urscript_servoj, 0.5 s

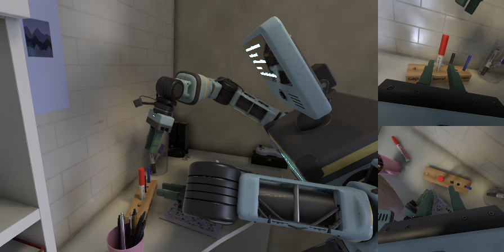R joints 154 23 -103 81 109 -75 23, 621 -72 221, 27 20 -94, 57 -82 -1, 36. L joints 135 5 -127 115 -4 -95 -54, 570 -33 90, 97 -23 -1, -23 -97 0, 32. Torso joints 258. Base. Camera 438 605 496, 8 -96 -27, -100 -9 3
servoj([2.6922, 0.3936, -1.7937, 1.4183, 1.8996, -1.3012, 0.3972]) # right
rq_move(172) # right
servoj([2.3539, 0.0848, -2.2157, 2.0037, -0.0630, -1.6511, -0.9350]) # left
rq_move(181) # left
set_torso([0.258])
set_base([0.000, 0.000, 0.0000])

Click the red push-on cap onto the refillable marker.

servoj([2.6941, 0.3950, -1.7919, 1.4169, 1.9015, -1.3059, 0.3949]) # right
servoj([2.3531, 0.0837, -2.2157, 2.0014, -0.0631, -1.6513, -0.9350]) # left
